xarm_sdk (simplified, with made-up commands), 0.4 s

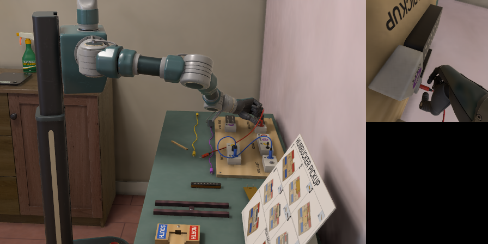R 709 -72 56, 75 -52 -41, 58 81 2, 14, tips 17 26 106, 17 66 108, 7 44 70, -10 41 61, -22 40 56. Base. Camera 1 -1805 713, 20 92 -34, 98 -21 2
arm.set_servo_cartesian([709.0, -71.8, 55.5, 176.9, 65.7, 141.4])
arm.set_gripper_position(122)
arm.move_thumb(17.0, 26.4, 106.2)
arm.move_index(17.5, 66.5, 107.8)
arm.move_middle(6.6, 44.1, 69.9)
arm.move_ring(-9.6, 41.4, 60.7)
arm.move_little(-21.6, 39.6, 55.8)
base.move(0.0, 0.0, 0.0)

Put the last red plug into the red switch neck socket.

arm.set_servo_cartesian([706.3, -70.3, 57.7, 176.9, 65.6, 141.5])
arm.set_gripper_position(115)
arm.move_thumb(17.0, 26.8, 105.7)
arm.move_index(17.4, 66.6, 107.7)
arm.move_middle(5.8, 43.9, 73.3)
arm.move_ring(-9.6, 39.4, 64.6)
arm.move_little(-21.6, 39.6, 57.8)
